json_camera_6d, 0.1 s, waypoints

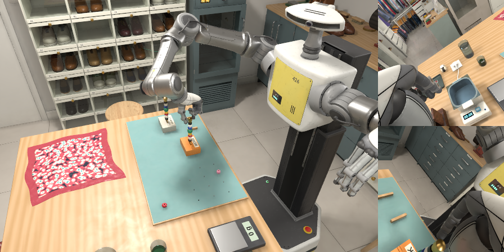R 2 -31 1188, 2 79 61, 73 -43 53, 13, tips 15 30 134, 16 72 136, 7 47 79, -11 44 71. L 373 100 630, 1 78 62, 92 -26 31, 104, tips 9 10 133, 25 -112 135, 6 -113 135, -11 -113 131. Base. Camera 888, -1 -78 -62
{"right": {"position": [0.002, -0.031, 1.188], "rotation": [-0.685, -0.440, 0.581, 0.729, -0.430, 0.533], "gripper": 0.013, "thumb": [0.015, 0.030, 0.134], "index": [0.016, 0.072, 0.136], "middle": [0.007, 0.047, 0.079], "ring": [-0.011, 0.044, 0.071]}, "left": {"position": [0.373, 0.100, 0.630], "rotation": [-0.402, -0.569, 0.717, 0.915, -0.256, 0.310], "gripper": 0.104, "thumb": [0.009, 0.010, 0.133], "index": [0.025, -0.112, 0.135], "middle": [0.006, -0.113, 0.135], "ring": [-0.011, -0.113, 0.131]}, "base": [0.000, 0.000, 0.000]}

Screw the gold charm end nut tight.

{"right": {"position": [0.003, -0.031, 1.188], "rotation": [-0.865, -0.308, 0.396, 0.502, -0.542, 0.674], "gripper": 0.013, "thumb": [0.015, 0.030, 0.134], "index": [0.016, 0.071, 0.136], "middle": [0.007, 0.047, 0.079], "ring": [-0.011, 0.044, 0.071]}, "left": {"position": [0.373, 0.099, 0.631], "rotation": [-0.402, -0.569, 0.717, 0.916, -0.255, 0.311], "gripper": 0.104, "thumb": [0.009, 0.010, 0.133], "index": [0.025, -0.112, 0.135], "middle": [0.006, -0.113, 0.135], "ring": [-0.011, -0.113, 0.131]}, "base": [0.000, 0.000, 0.000]}
